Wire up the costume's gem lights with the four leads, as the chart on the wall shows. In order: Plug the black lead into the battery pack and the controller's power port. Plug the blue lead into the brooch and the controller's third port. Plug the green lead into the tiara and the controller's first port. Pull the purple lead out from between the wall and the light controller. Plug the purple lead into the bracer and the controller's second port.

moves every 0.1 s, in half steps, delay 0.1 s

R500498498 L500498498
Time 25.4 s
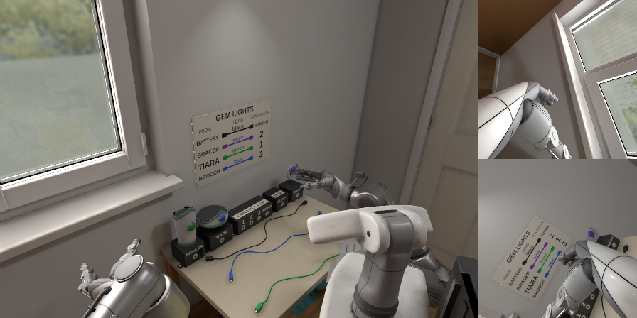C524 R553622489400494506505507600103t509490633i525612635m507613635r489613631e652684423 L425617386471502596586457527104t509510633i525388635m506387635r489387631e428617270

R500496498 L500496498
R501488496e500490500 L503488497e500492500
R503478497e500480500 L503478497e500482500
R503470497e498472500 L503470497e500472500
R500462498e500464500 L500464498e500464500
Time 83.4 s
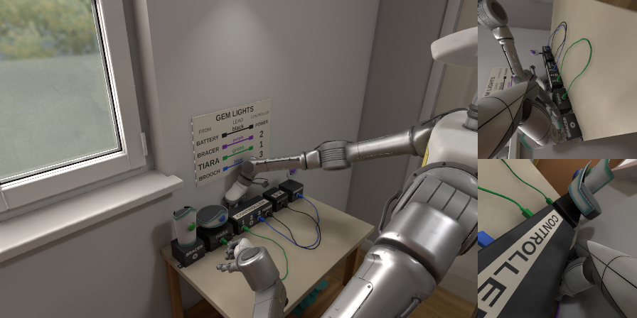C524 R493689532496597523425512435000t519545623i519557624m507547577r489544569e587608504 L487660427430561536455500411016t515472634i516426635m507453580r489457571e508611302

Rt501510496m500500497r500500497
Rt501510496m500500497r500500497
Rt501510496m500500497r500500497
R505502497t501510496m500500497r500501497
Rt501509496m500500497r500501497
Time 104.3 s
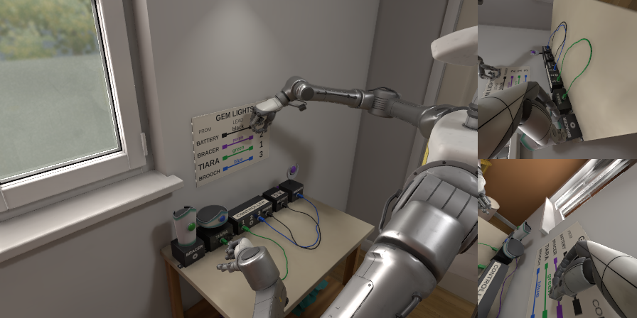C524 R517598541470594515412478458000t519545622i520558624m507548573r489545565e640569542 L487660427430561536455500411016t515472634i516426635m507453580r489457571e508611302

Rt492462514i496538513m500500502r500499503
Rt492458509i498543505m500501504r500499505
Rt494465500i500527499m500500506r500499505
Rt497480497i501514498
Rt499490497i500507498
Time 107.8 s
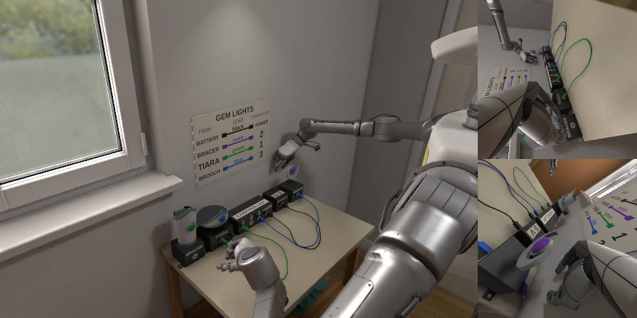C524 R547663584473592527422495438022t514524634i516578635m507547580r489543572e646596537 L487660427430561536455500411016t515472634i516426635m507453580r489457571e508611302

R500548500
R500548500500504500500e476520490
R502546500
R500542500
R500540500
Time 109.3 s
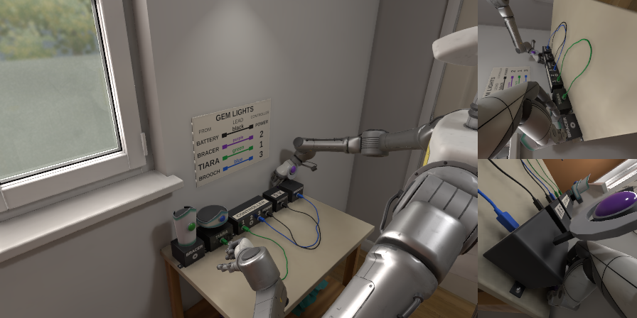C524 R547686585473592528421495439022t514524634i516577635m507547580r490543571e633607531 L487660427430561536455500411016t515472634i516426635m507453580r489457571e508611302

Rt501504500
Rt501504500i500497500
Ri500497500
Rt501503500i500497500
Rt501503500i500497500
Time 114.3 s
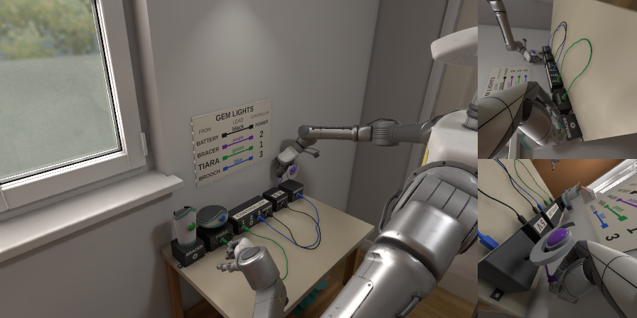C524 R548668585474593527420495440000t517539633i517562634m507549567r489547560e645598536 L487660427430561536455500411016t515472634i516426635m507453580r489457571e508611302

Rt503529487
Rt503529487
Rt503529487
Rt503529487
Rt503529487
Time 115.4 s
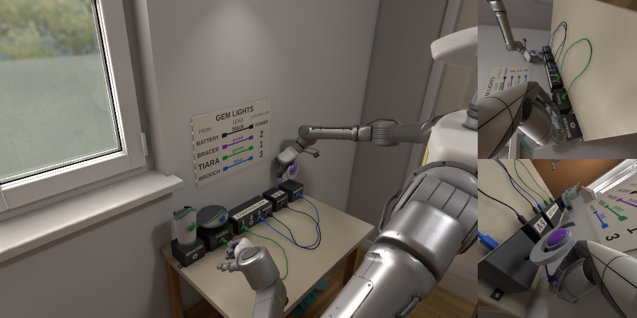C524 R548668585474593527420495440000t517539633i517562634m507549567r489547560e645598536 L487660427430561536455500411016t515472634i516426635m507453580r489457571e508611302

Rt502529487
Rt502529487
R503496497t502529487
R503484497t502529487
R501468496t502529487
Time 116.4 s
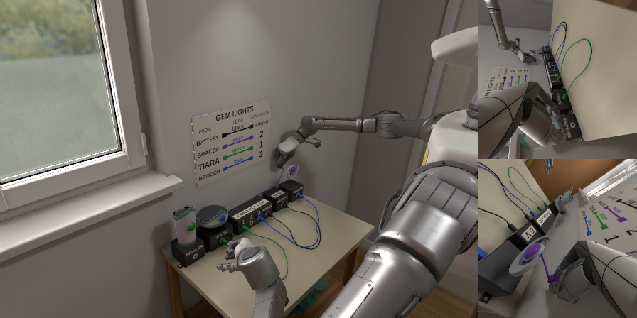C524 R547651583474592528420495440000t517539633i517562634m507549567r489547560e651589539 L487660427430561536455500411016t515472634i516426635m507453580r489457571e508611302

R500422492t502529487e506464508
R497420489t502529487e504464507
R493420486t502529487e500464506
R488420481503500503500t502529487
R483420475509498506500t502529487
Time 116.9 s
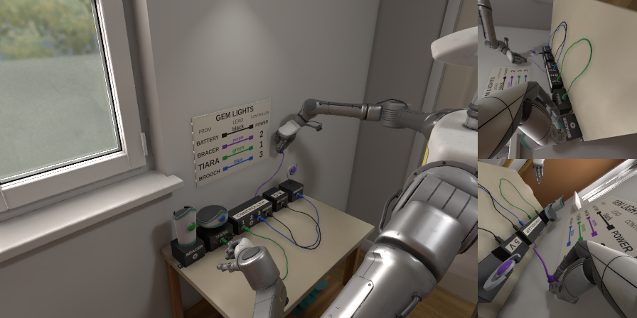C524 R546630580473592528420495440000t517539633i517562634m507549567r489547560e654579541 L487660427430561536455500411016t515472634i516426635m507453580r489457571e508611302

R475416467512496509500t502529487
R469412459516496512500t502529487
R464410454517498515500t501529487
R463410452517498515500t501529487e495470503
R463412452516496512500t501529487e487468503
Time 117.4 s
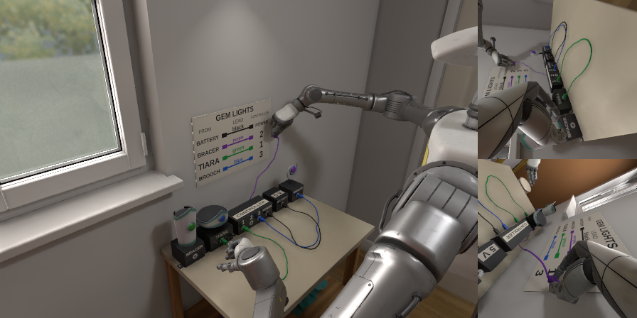C524 R536606571463584541422496438000t517539633i517562634m507549567r489547560e656571542 L487660427430561536455500411016t515472634i516426635m507453580r489457571e508611302

R460412453516496512500t501529487
R462412453517496515500t501529487
R462410453517496515500t501529487
R464412454517496513500t501529487
R462412453517496513500t501529487
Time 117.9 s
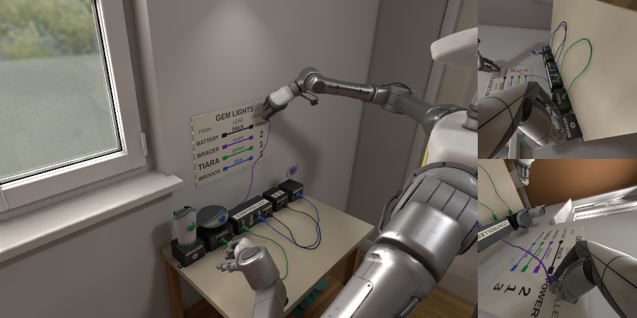C524 R525582559453572552425498434000t517539633i517562634m507549567r489547560e651564542 L487660427430561536455500411016t515472634i516426635m507453580r489457571e508611302

R462412453517496515500t501529487
R464412456517496515500t501529487
R467414459516496512500t501529487
R474414465516498512500t501529487
R481418470514498512500t501529487
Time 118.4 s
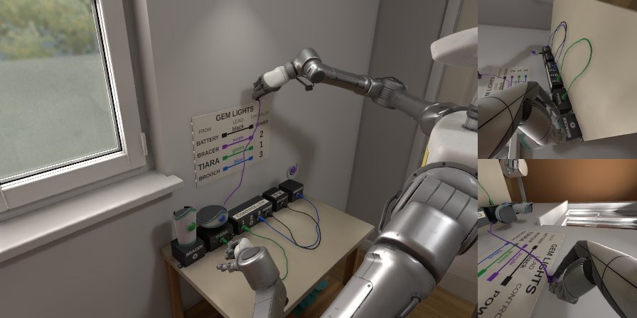C524 R515559549444557560427500432000t517539633i517562634m507549567r489547560e642559542 L487660427430561536455500411016t515472634i516426635m507453580r489457571e508611302

R485422476514498512500t501529487
R490424483512500511500t501529487
R493426486510500511500t501529487
R497426489510500511500t501529487e487468495
R499424489510500511500t501529487e487468495
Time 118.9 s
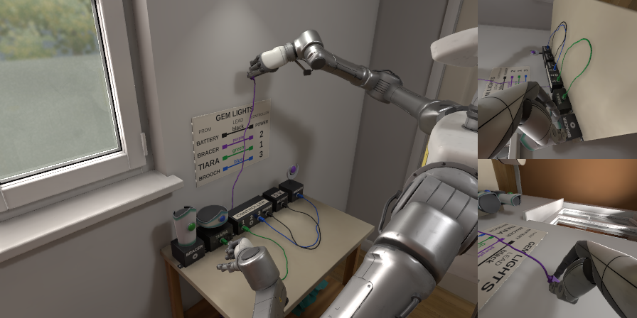C524 R511536545439544566427500432000t517539633i517562634m507549567r489547560e637551541 L487660427430561536455500411016t515472634i516426635m507453580r489457571e508611302

R500422490510500511500t501529487
R500424492510500511500t501529487
R500424492510500509500t501529487
R498426491510500509500t501529487
R498434491508500508500t500529487
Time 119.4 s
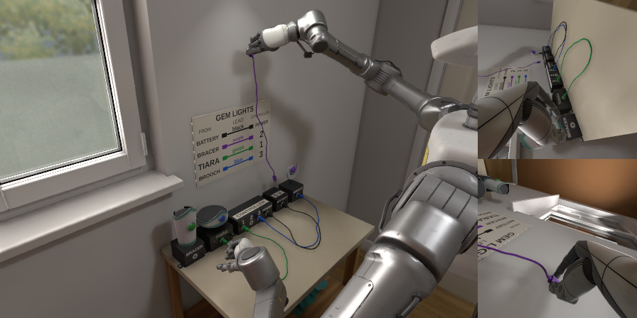C524 R510517543436534569427500432000t517539633i517562634m507549567r489547560e633543539 L487660427430561536455500411016t515472634i516426635m507453580r489457571e508611302

R500444494508500508500t500529487
R501454494506500508500t500529487
R503468497505500505500t500529487
R502480499t500529487
Rt500528487
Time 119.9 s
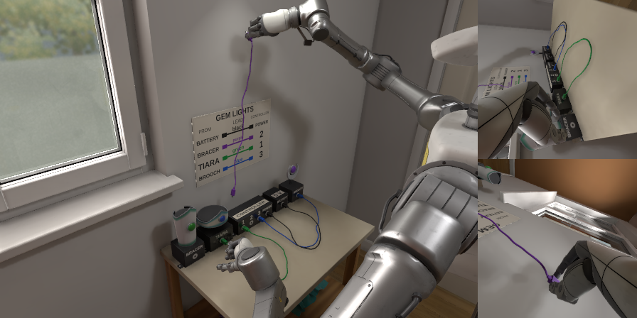C524 R509507542434527570427500431000t517539633i517562634m507549567r489547560e630540538 L487660427430561536455500411016t515472634i516426635m507453580r489457571e508611302

R504498499t500528487
Rt500528487
Rt500528487
Rt500528487
Rt500528487
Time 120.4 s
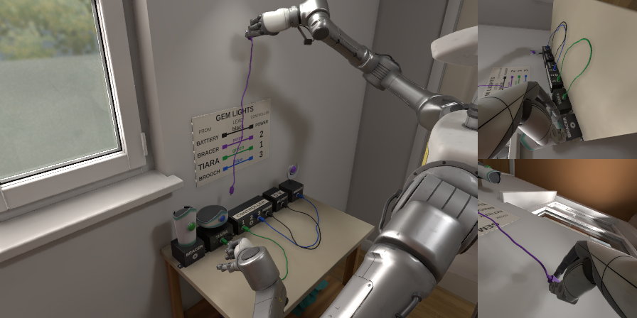C524 R509507542434527570427500432000t517539633i517562634m507549567r489547560e631540538 L487660427430561536455500411016t515472634i516426635m507453580r489457571e508611302

Rt500528487
Rt500528487
Rt500528487
Rt500528487
Rt500528487
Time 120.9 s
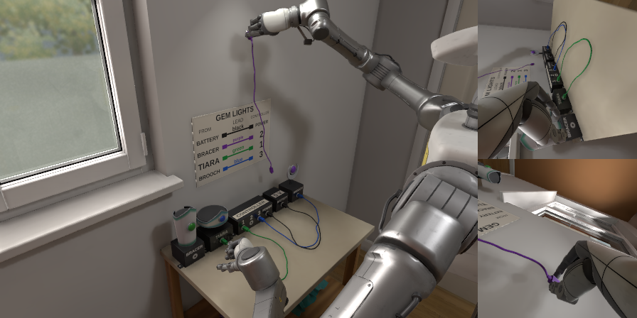C524 R509507542434527570427500432000t517539633i517562634m507549567r489547560e631540538 L487660427430561536455500411016t515472634i516426635m507453580r489457571e508611302

Rt500528487
Rt499528487
Rt499528487
Rt499528487
Rt499528487
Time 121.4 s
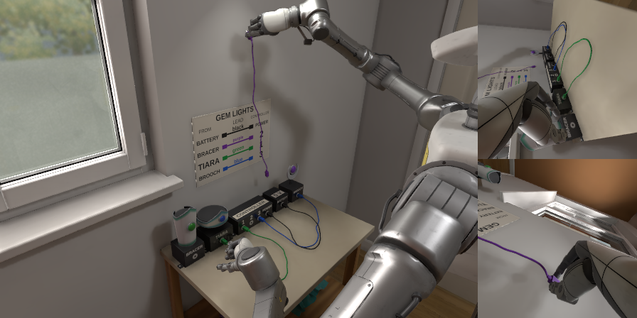C524 R509507542434527570427500432000t517539633i517562634m507549567r489547560e631540538 L487660427430561536455500411016t515472634i516426635m507453580r489457571e508611302

Rt499528487i506470484
Rt499528487
Rt499528487
Rt499528487
Rt499528487
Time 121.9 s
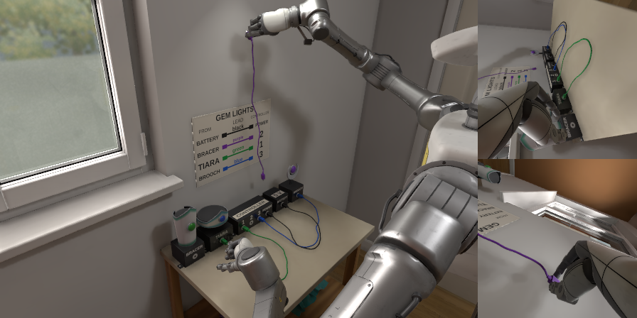C524 R509507542434527570427500432000t517539633i518562634m507549567r489547560e631540538 L487660427430561536455500411016t515472634i516426635m507453580r489457571e508611302

Rt499528487
Rt499528487
Rt499528487
Rt499528487
Rt499528487
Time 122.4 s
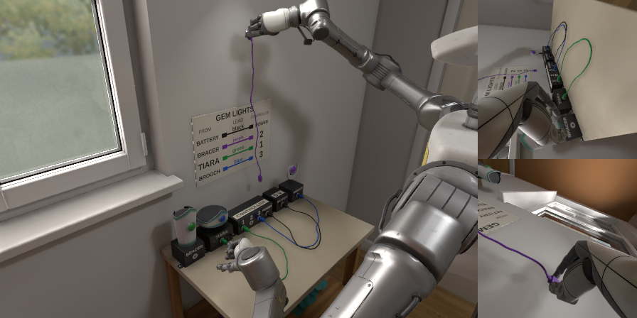C524 R509507542434527570427500432000t517539633i518562634m507549567r489547560e631540538 L487660427430561536455500411016t515472634i516426635m507453580r489457571e508611302

Rt499528487
Rt499528487
Rt499528487
Rt499528487
Rt499528487
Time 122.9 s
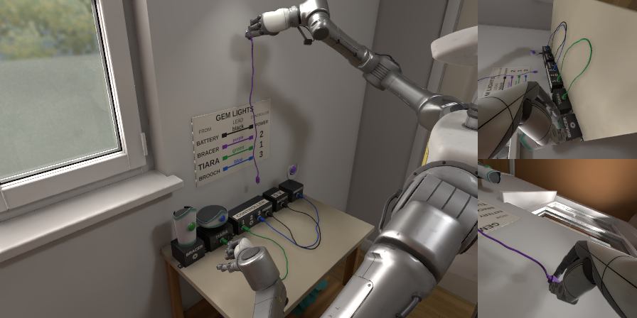C524 R509507542434527570427500432000t517539633i518562634m507549567r489547560e631540538 L487660427430561536455500411016t515472634i516426635m507453580r489457571e508611302

Rt499528487
Rt499528487
Rt499528488
Rt499528488
Rt499528487
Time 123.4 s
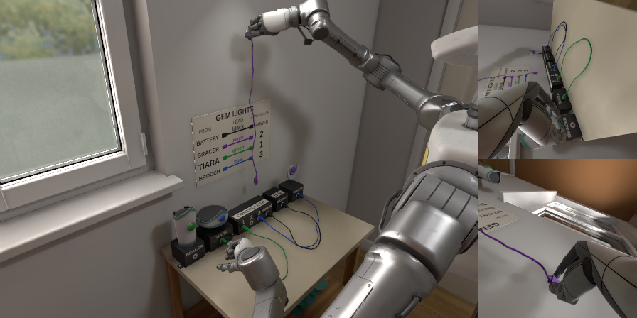C524 R509507542434527570427500432000t517539633i518562634m507549567r489547560e631540538 L487660427430561536455500411016t515472634i516426635m507453580r489457571e508611302

Rt499528487
Rt499528487
Rt499528487
Rt499528488
Rt499528488
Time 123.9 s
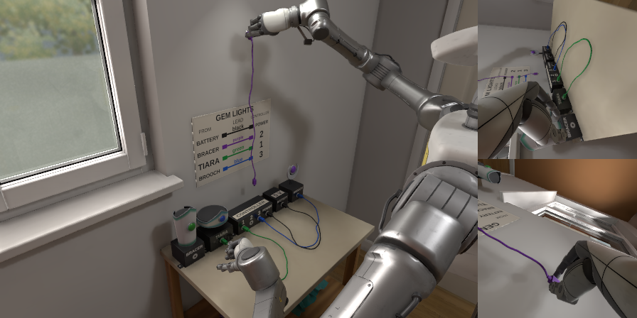C524 R509507542434527570427500432000t517539633i518562634m507549567r489547560e631540538 L487660427430561536455500411016t515472634i516426635m507453580r489457571e508611302

Rt499528488
Rt499528487
Rt499528487
Rt499528487
Rt498528487
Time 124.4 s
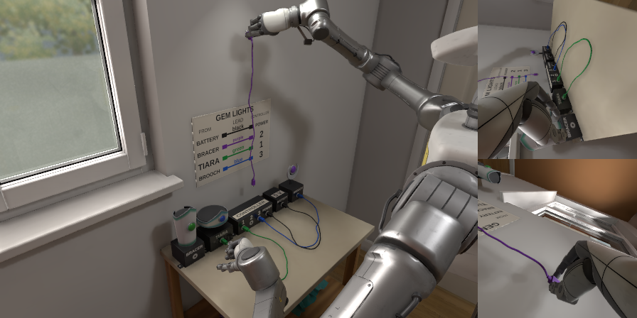C524 R509507542434527570427500432000t517539633i518562634m507549567r489547560e631540538 L487660427430561536455500411016t515472634i516426635m507453580r489457571e508611302

Rt498528487
Rt498528487
Rt498528488
Rt498528488
Rt498528488
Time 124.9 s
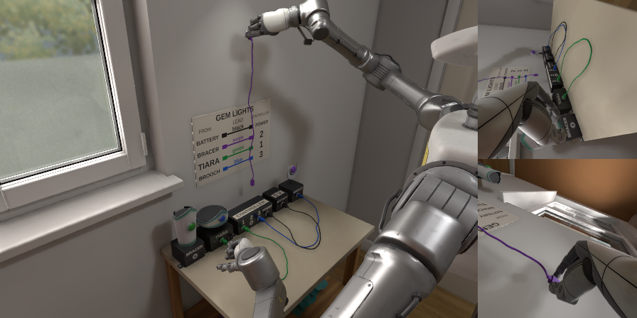C524 R509507542434527570427500432000t517539633i518562634m507549567r489547560e631540538 L487660427430561536455500411016t515472634i516426635m507453580r489457571e508611302

Rt498528487
Rt498528487
Rt498528487
Rt498528487
Rt498528488
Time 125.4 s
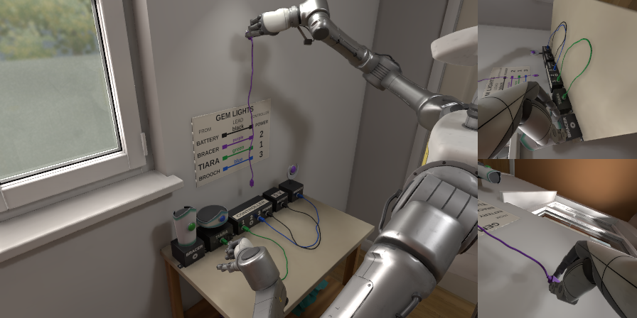C524 R509507542434527570427500432000t517539633i518562634m507549567r489547560e631540538 L487660427430561536455500411016t515472634i516426635m507453580r489457571e508611302

Rt498528488
Rt498528488
Rt498528488
Rt498528487
Rt498528487
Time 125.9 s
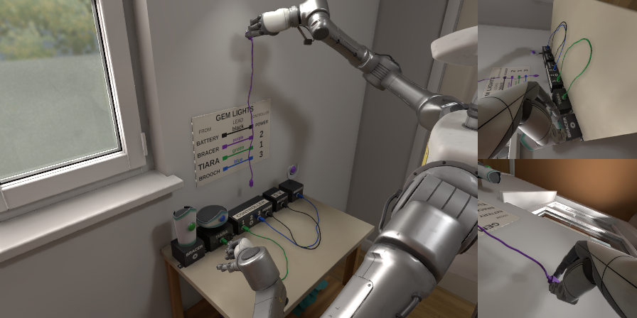C524 R509507542434527570427500432001t517538633i518562634m507549567r489547560e631540538 L487660427430561536455500411016t515472634i516426635m507453580r489457571e508611302

Rt498528487
Rt498528488
Rt498528488
Rt498528488
Rt498528488
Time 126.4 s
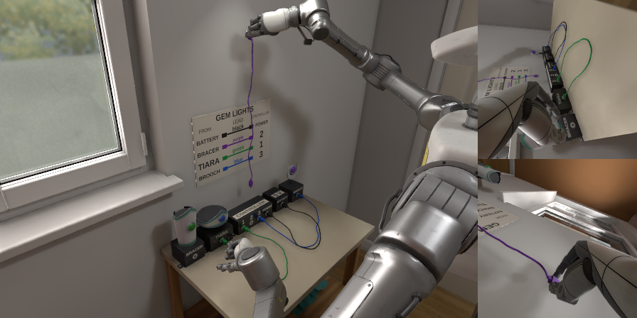C524 R509507542434527570427500432001t517538633i518562634m507549567r489547560e631540538 L487660427430561536455500411016t515472634i516426635m507453580r489457571e508611302

Rt498528487
Rt498528487
Rt498528487
Rt498528487
Rt498528488
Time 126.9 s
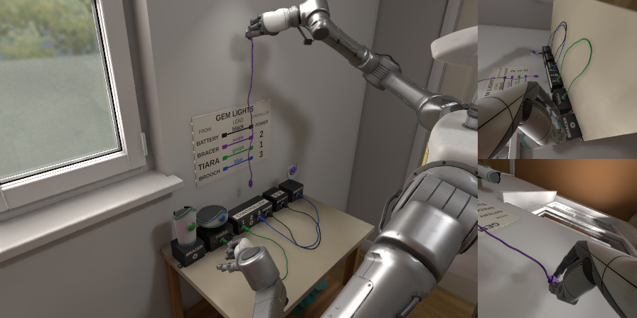C524 R509507542434527570427500432001t517538633i518562634m507549567r489547560e631540538 L487660427430561536455500411016t515472634i516426635m507453580r489457571e508611302

Rt498528488
Rt498528488
Rt498528488
Rt498528488
Rt498528487
Rt498528487
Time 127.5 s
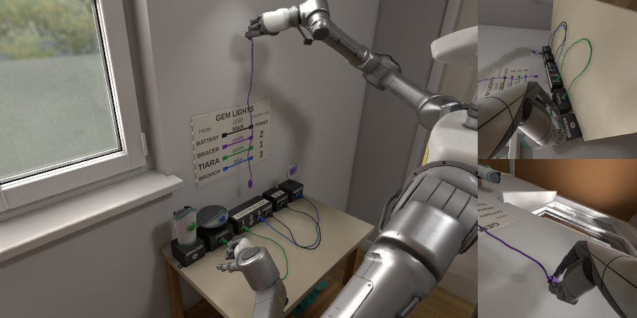C524 R509507542434527570427500432001t517538633i518562634m507549567r489547560e631540538 L487660427430561536455500411016t515472634i516426635m507453580r489457571e508611302

R503498497t498528487
R508498485498502500500t498528488
R513498472497502497500t498528488
R518496459495504497500t498528488
R522496452493504496500t498528488
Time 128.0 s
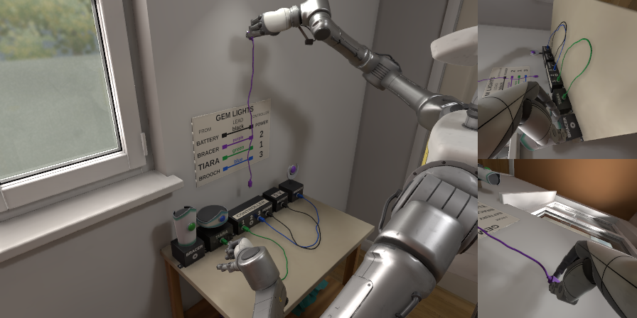C524 R511507537436530571426500433001t517538633i518562634m507549567r489547560e631539537 L487660427430561536455500411016t515472634i516426635m507453580r489457571e508611302

R525496442493506494500t498528488
R526498436491506494500t498528488
R528498431489506493500t498528488
R531498425489506493500t498528488
R531498423490508491500t498528487
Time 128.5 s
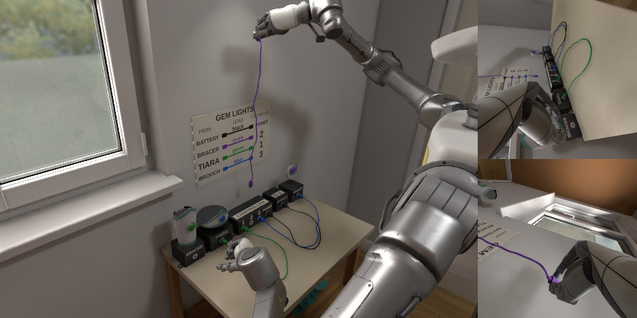C524 R517507522441538571423498437001t517538633i518561634m507549567r489547560e629534536 L487660427430561536455500411016t515472634i516426635m507453580r489457571e508611302

R528498422490508491500t498528487
R518500420488508491500t498528487
R506504419488508491500t498528488
R491506419488508491500t498528488e450466469
R480508425489508493500t498528488
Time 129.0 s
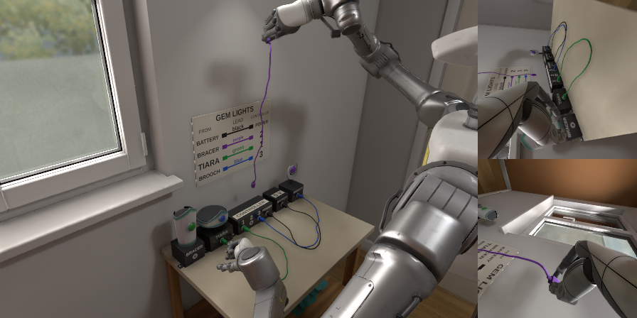C524 R521508500450549571418498443001t517538633i518561634m507549567r489547560e619525530 L487660427430561536455500411016t515472634i516426635m507453580r489457571e508611302

R468510430489506493500t498528488
R459514434491506494500t498528488
R451514438491506494500t498528487
R448514442491504496500t498528487
R448514444493504496500t498528488
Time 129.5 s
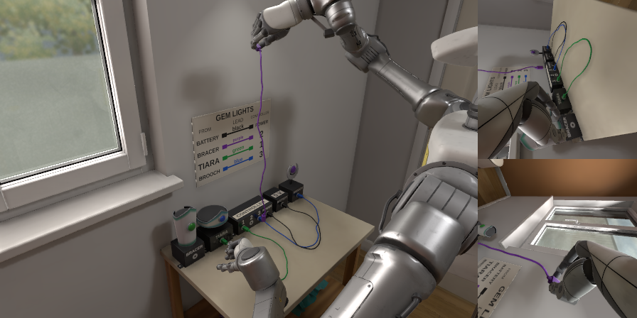C524 R509512482458559569414499449001t517538633i518561634m507549567r489547560e601520518 L487660427430561536455500411016t515472634i516426635m507453580r489457571e508611302

R448514442493504496500t497528488
R450514442493506496500t497528488
R450514442493506496500t497528488
R450516444491504496500t497528488
R453518449491504496500t497528487
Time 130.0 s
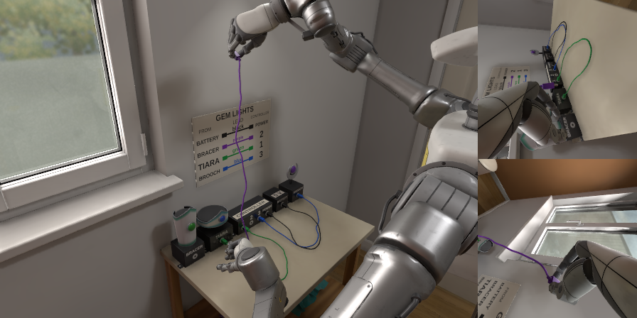C524 R493518465465566566411500454001t517538633i518561634m507549567r489547560e585519504 L487660427430561536455500411016t515472634i516426635m507453580r489457571e508611302

R461522457495504497500t497528487
R469530466497504497500t497528488
R478536472t497528488e477514478
R484542480498500501500t497528488e482520489
R489546485t497528488e484526498
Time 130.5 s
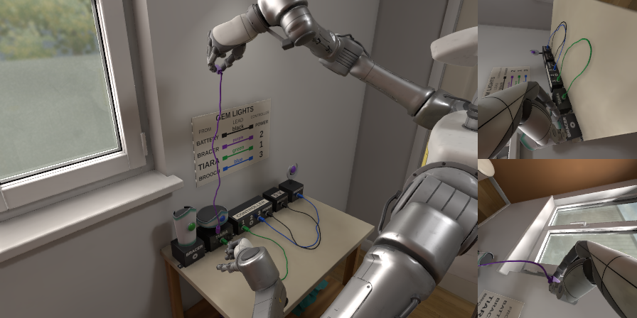C524 R484527456469570565410500457001t517538633i518561634m507549567r489547560e577521496 L487660427430561536455500411016t515472634i516426635m507453580r489457571e508611303

R494548490t497528488
R504548501498502500500t497528488
R516544512496504499500t497528488
R530530530494510500500t497528488
R545522544492514500500t497528488
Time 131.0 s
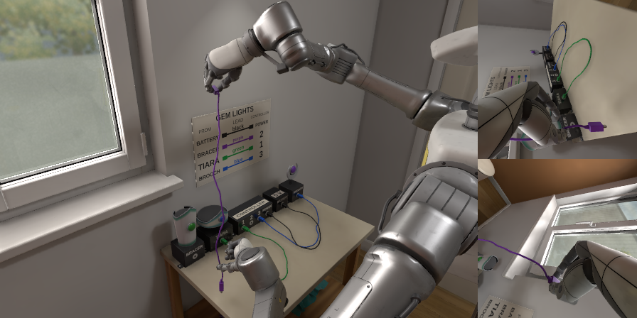C524 R484538456470571564409499459001t517538633i518561634m507549567r489547560e577528500 L487660427430562536455500411016t515472634i516426635m507453580r489457571e508611303

R556520555490516500500t497528488
R561520561490518500500t497528488
R563520563490520500500t497528488
R561522561490520500500t497528488
R562528559488520499500t497528488e544522548
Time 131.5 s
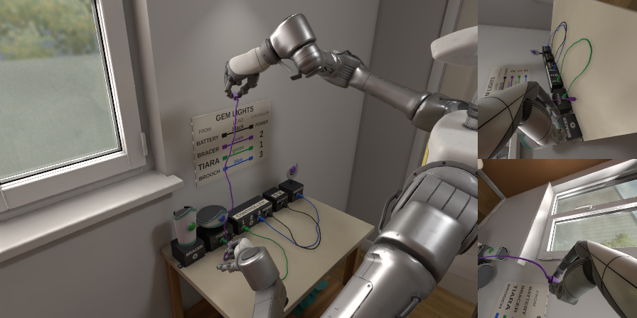C524 R499545471480576561404495474001t517538633i518561634m507549567r489547560e587534514 L487660427430562536455500411016t515472634i516426635m507453580r489457571e508611302

R560536556488520499500t497528488e548524549
R559550552492516500500t497528488
R559564546494512499500t497528488
R558576541494510499500t497528488
R554582538494510499500t497528488
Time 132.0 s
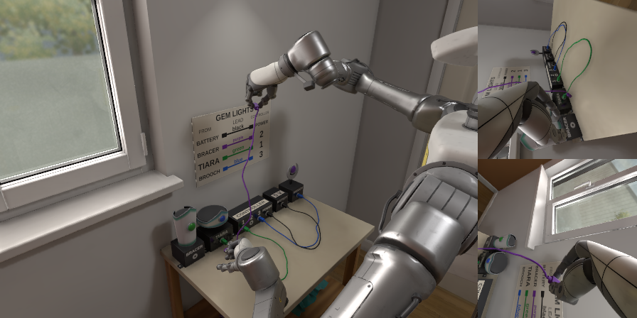C524 R515559485488581557401493488001t517538633i518561634m507549567r489547560e601544527 L487660427430562536455500411016t515472634i516426635m507453580r489457571e508611302

R554582538494510499500t497528488
R554582538494510499500t497528488
R555584536494510499500t497528487
R555584536494510499500t497528487
R554582538494510499500t497528487
